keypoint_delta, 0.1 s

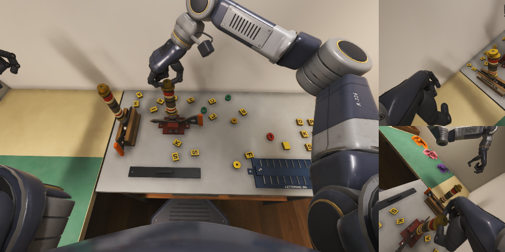R -69 384 370, 1 100 0, -96 1 -28, 11, tips 17 28 106, 18 65 108, 6 44 65, -10 41 58, -21 40 52. L -491 323 327, 9 100 -1, -19 0 -98, 26, tips 16 -19 107, 16 -75 108, 6 -44 74, -10 -40 66, -21 -39 59. Base. Head 1 60. Camera 1402, 0 87 50, 100 0 0

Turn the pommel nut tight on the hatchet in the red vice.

R502500501489500488509500510t501505499i501494498m500501498r500501499l500500499 L500500500500500505499500496t500500501i500500500m500500500r500500500l500500500 B500500500
